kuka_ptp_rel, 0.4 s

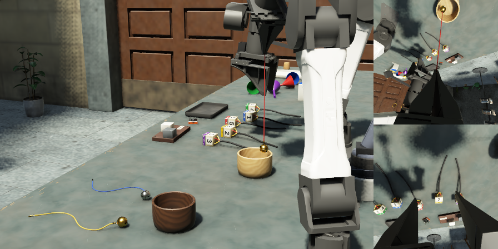R joints 2 -14 110 77 90 6, 249 -289 148, 12 1 -99, 8 100 2, 75. L joints 66 14 52 80 91 1, 221 -49 288, 25 -50 -83, 90 44 1, 1. Camera 51 1028 440, 30 -91 -28, -95 -30 -3

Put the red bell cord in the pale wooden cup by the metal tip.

L: PTP_REL {A1 -0.21, A2 0.43, A3 8.20, A4 -3.47, A5 -0.02, A6 0.46}
L: GRIP(0.0)
